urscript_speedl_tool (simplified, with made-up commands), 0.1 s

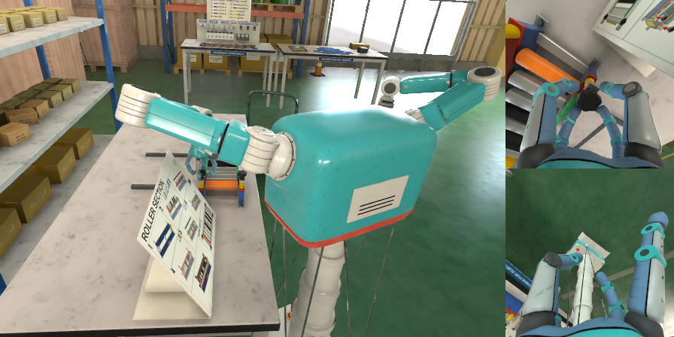R 550 518 1235, -1 100 0, 34 1 -94, 32, tips 0 -23 123, 92 0 112, 0 23 123, -94 0 111. L -153 604 1015, 1 100 0, -8 0 -100, 43, tips 0 28 123, 29 0 123, 0 -28 123, -28 0 123. Base. Camera 1586, 3 49 87, 100 -6 0

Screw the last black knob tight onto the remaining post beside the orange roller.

right: speedl(in_tool([0.000, 0.000, 0.000, 0.00, 0.00, 0.00]), a=5)
right: rq_move(190)
right: set_thumb([0.000, 0.000, 0.000])
right: set_index([0.000, 0.000, 0.000])
right: set_middle([0.000, 0.000, 0.000])
right: set_ring([0.000, 0.000, 0.000])
left: speedl(in_tool([0.000, 0.000, 0.000, 0.00, 0.00, 0.00]), a=5)
left: rq_move(162)
left: set_thumb([0.000, 0.008, 0.010])
left: set_index([0.000, 0.000, 0.000])
left: set_middle([0.000, 0.000, 0.000])
left: set_ring([0.000, 0.000, 0.000])
set_base([0.000, 0.000, 0.00])
